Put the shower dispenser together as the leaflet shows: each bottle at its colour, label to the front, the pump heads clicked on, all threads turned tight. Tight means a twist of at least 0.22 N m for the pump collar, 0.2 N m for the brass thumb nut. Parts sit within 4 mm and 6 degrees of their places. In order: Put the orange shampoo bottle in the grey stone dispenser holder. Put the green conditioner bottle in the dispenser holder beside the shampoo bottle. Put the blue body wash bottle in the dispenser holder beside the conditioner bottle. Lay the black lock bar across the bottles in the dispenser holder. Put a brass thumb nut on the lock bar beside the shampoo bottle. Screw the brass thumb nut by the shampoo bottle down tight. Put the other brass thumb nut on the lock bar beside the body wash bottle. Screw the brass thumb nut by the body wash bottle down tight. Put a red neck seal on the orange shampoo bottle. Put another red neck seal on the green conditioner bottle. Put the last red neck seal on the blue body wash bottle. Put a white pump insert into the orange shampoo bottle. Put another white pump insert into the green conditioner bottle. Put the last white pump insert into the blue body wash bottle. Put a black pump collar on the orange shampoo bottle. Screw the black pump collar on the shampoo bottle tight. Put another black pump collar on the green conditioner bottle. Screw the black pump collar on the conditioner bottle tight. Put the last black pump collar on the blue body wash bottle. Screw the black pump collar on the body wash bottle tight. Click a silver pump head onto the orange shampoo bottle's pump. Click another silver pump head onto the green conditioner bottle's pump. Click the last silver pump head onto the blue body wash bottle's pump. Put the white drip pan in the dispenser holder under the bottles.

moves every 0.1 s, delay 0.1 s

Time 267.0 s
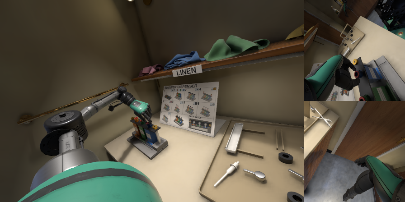C516 R592586208500600500592500540096t515488623i521606624m504606625r487607622l472604602e554583127 L472571398518597519428500569015t514473624i515431625m507456567r490458560l478460554e424527331 E567509

Li500499500m499500505r500502503
Lm499500504r500501503l501501503
hold
Lm500500502r500500502
Ll500500501
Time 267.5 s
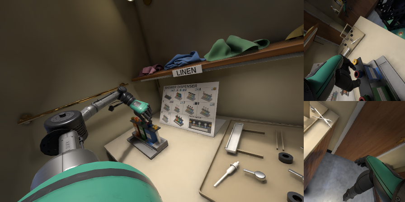C516 R592586208500600500592500540096t515488623i521606624m504606625r487607622l472604602e554583127 L472571398518597519428500569017t515476624i515430625m506457574r490460565l479461559e424527331 E567509

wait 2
L499489500
L499478499
L499474499
L500478499
